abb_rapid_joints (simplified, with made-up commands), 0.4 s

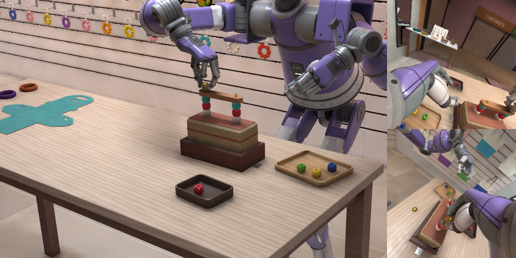R joints 127 26 -75 79 113 -78 -38, 541 6 206, 0 0 -100, -5 100 0, 14, tips 15 33 124, 24 61 125, 7 63 125, -10 43 56. L joints 47 56 16 125 73 -70 69, 512 261 226, 30 -76 -57, -93 -37 0, 22, tips 15 -21 124, 15 -73 125, 6 -43 74, -10 -40 66. Torso joints 325. Base. Camera 1856 1077 736, -71 -60 -36, -63 77 -5
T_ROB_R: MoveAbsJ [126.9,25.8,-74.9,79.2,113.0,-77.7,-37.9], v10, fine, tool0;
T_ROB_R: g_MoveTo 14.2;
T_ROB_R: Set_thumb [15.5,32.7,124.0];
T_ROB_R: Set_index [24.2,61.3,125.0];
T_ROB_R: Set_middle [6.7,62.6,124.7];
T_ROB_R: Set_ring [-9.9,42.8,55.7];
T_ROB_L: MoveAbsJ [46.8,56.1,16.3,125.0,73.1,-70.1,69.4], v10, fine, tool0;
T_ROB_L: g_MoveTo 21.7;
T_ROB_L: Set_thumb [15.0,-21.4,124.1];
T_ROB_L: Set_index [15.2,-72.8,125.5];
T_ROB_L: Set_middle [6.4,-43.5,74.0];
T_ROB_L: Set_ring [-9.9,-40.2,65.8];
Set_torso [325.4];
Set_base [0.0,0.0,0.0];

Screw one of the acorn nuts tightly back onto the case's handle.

T_ROB_R: MoveAbsJ [126.6,25.9,-75.0,79.3,112.8,-77.5,-38.0], v10, fine, tool0;
T_ROB_R: g_MoveTo 0.3;
T_ROB_R: Set_thumb [16.9,46.2,120.0];
T_ROB_R: Set_index [22.8,54.6,122.5];
T_ROB_R: Set_middle [5.7,56.5,122.6];
T_ROB_R: Set_ring [-9.8,42.8,55.6];
T_ROB_L: MoveAbsJ [46.8,56.1,16.3,124.9,73.1,-70.1,69.3], v10, fine, tool0;
T_ROB_L: Set_thumb [15.3,-21.5,124.1];
T_ROB_L: Set_index [15.2,-72.0,125.4];
T_ROB_L: Set_middle [6.4,-43.6,74.2];
T_ROB_L: Set_ring [-9.9,-40.0,65.4];
Set_base [-0.1,0.1,0.0];
